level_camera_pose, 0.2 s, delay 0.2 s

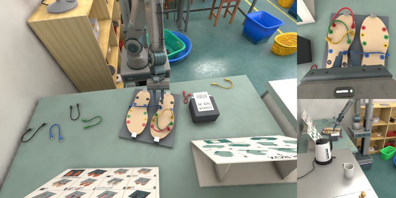R 6 637 422, -1 86 -51, -100 1 3, 25. Camera 1516, -6 82 57, 100 8 0
R501659356499586449400501503025

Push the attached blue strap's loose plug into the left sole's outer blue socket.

R497658353508592462402500480025
